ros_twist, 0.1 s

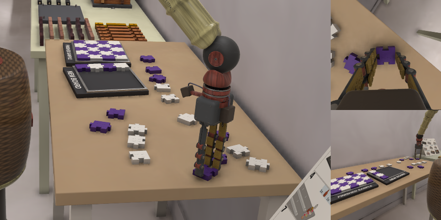R 571 -464 30, 0 0 -100, -82 -58 0, 45. Base. Camera 59 -1533 659, 32 86 -39, 95 -31 9

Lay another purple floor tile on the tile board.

twist: {linear: {x: 0.002, y: 0.001, z: 0.025}, angular: {x: 0.01, y: 0.02, z: 0.00}}
gripper: {position: 0.041}
cmd_vel: {linear: {x: 0.000, y: 0.000}, angular: {z: 0.00}}
